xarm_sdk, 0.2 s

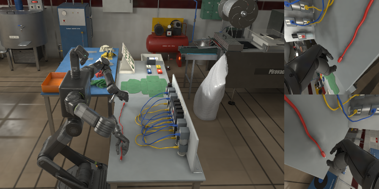R 320 -331 48, -16 -69 -70, 98 -3 -20, 13, tips 15 27 124, 15 66 125, 7 44 74, -10 40 66, -22 39 60. L 325 368 48, -1 68 -73, -96 20 20, 12, tips 15 -28 124, 15 -66 125, 6 -44 74, -10 -40 66, -21 -39 60. Base. Camera 369 -1594 1181, 5 88 -48, 100 -5 3
right.set_servo_cartesian([320.0, -330.7, 47.6, -164.3, 43.3, 99.0])
right.set_gripper_position(113)
right.move_thumb(15.0, 27.4, 124.3)
right.move_index(15.2, 66.5, 124.9)
right.move_middle(6.5, 43.7, 73.9)
right.move_ring(-10.0, 40.0, 65.9)
right.move_little(-21.6, 38.6, 59.5)
left.set_servo_cartesian([324.6, 367.7, 48.3, 165.0, 40.9, -111.6])
left.set_gripper_position(107)
left.move_thumb(14.9, -27.7, 124.0)
left.move_index(15.3, -65.9, 125.5)
left.move_middle(6.4, -43.7, 74.1)
left.move_ring(-10.0, -40.1, 66.0)
left.move_little(-21.3, -39.0, 59.5)
base.move(0.0, 0.0, 0.0)

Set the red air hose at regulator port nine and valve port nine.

right.set_servo_cartesian([319.6, -330.6, 32.3, -174.0, 44.0, 92.3])
right.set_gripper_position(112)
right.move_thumb(14.3, 26.8, 124.0)
right.move_index(14.7, 66.9, 124.9)
right.move_middle(6.4, 43.2, 73.7)
right.move_ring(-10.1, 39.9, 65.9)
right.move_little(-21.3, 38.7, 59.6)
left.set_servo_cartesian([324.4, 367.0, 32.9, 174.0, 43.2, -106.1])
left.move_thumb(15.1, -28.2, 124.1)
left.move_index(14.5, -65.5, 125.0)
left.move_middle(6.4, -43.8, 74.1)
left.move_ring(-10.1, -40.4, 66.0)
left.move_little(-21.1, -39.1, 59.6)
base.move(0.1, 0.0, 0.0)
